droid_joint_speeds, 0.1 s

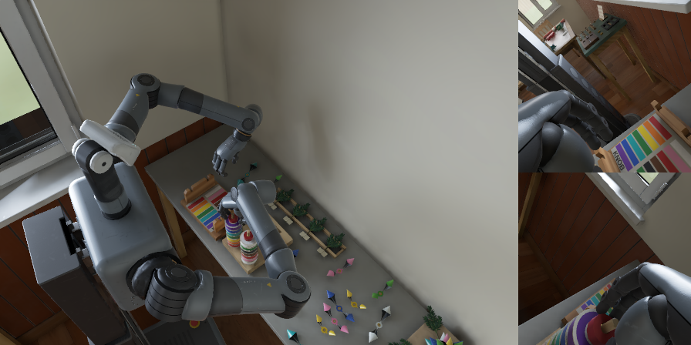R joints 58 31 -73 108 88 -60 -44, 380 104 198, 1 -1 -100, -54 84 -2, 39, tips 17 19 123, 26 74 125, 6 75 124, -15 75 121. L joints 61 71 -72 100 114 -99 -129, 452 294 240, 0 0 -100, 99 17 0, 44, tips 16 -17 123, 26 -77 124, 6 -77 125, -15 -77 121. Torso joints 793. Camera 68 -662 1479, 29 55 -78, 88 -48 -1

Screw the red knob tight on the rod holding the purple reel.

[0.16, -0.33, 0.08, -0.52, 0.53, -0.65, -1.12, 0.60, 0.000, 0.013, 0.000, 0.000, 0.000, 0.000, 0.000, 0.000, 0.000, 0.000, -0.014, 0.001, 0.01, -0.01, 0.00, 0.00, 0.00, 0.00, 0.02, 0.54, 0.000, 0.000, 0.000, 0.000, 0.000, 0.000, 0.000, 0.000, 0.000, 0.000, 0.000, 0.000, 0.000]
